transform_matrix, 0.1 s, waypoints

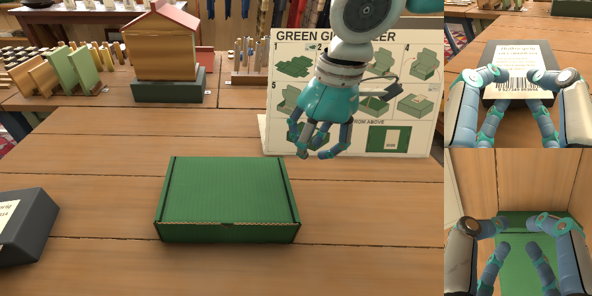R 448 -158 139, 0 0 -100, -70 71 0, 30, tips 0 -22 123, 21 0 123, 0 21 123, -22 0 123. L 264 368 82, 96 18 -22, 29 -67 69, 30, tips 0 22 123, 22 0 123, 0 -21 123, -22 0 123. Base. Head 0 42. Camera 159 0 395, 74 0 -67, 0 -100 0
right matrix: -0.710 -0.704 -0.005 0.448 -0.704 0.710 0.000 -0.158 0.004 0.003 -1.000 0.139; gripper: 0.030; thumb: 0.000 -0.022 0.123; index: 0.021 0.000 0.123; middle: 0.000 0.021 0.123; ring: -0.022 0.000 0.123
left matrix: 0.022 0.287 0.958 0.264 0.721 -0.668 0.184 0.368 0.692 0.687 -0.221 0.082; gripper: 0.030; thumb: 0.000 0.022 0.123; index: 0.022 0.000 0.123; middle: 0.000 -0.021 0.123; ring: -0.022 0.000 0.123
base: 0.000 0.000 0.000
head: 0.001 0.733

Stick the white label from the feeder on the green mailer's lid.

right matrix: -0.710 -0.704 -0.005 0.448 -0.705 0.710 0.000 -0.158 0.004 0.003 -1.000 0.138; index: 0.022 0.000 0.123; middle: 0.000 0.022 0.123
left matrix: 0.032 0.295 0.955 0.264 0.724 -0.666 0.181 0.368 0.689 0.685 -0.235 0.083; gripper: 0.025; thumb: 0.000 0.019 0.123; index: 0.019 0.000 0.123; middle: 0.000 -0.017 0.123; ring: -0.017 0.000 0.123
base: 0.000 0.000 0.001
head: 0.005 0.733
